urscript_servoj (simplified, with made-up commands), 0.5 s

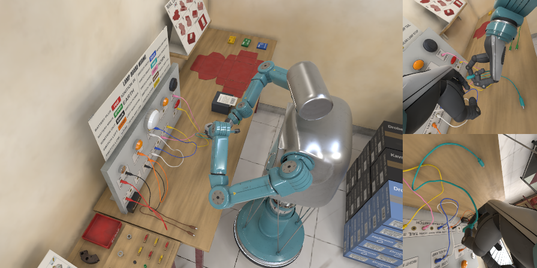R joints 71 47 -96 127 8 -37 -62, 477 -48 191, 94 35 -4, -27 65 -71, 0, tips 17 35 106, 19 56 108, 7 45 63. L joints 56 20 -53 116 44 -89 25, 437 6 206, 0 0 -100, -70 72 0, 12, tips 17 -28 106, 17 -67 107, 6 -43 74. Torso joints 353. Base. Camera 200 877 1329, 20 -61 -77, -95 -32 0
right: servoj([1.2427, 0.8201, -1.6714, 2.2084, 0.1334, -0.6412, -1.0845])
right: rq_move(255)
right: set_thumb([0.017, 0.035, 0.106])
right: set_index([0.019, 0.056, 0.108])
right: set_middle([0.007, 0.045, 0.063])
left: servoj([0.9848, 0.3433, -0.9190, 2.0307, 0.7732, -1.5600, 0.4363])
left: rq_move(223)
left: set_thumb([0.017, -0.028, 0.106])
left: set_index([0.017, -0.067, 0.107])
left: set_middle([0.006, -0.043, 0.074])
set_torso([0.353])
set_base([0.000, 0.000, 0.0000])

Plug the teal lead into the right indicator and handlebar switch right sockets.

right: servoj([1.3071, 0.9367, -1.7099, 2.0977, 0.3202, -0.5961, -1.0878])
right: set_thumb([0.020, 0.053, 0.095])
right: set_index([0.023, 0.038, 0.095])
left: servoj([0.7018, 0.2233, -1.1659, 2.0784, 0.1092, -1.7526, 1.0446])
left: rq_move(224)
left: set_thumb([0.017, -0.027, 0.106])
left: set_index([0.017, -0.066, 0.107])
left: set_middle([0.006, -0.043, 0.073])
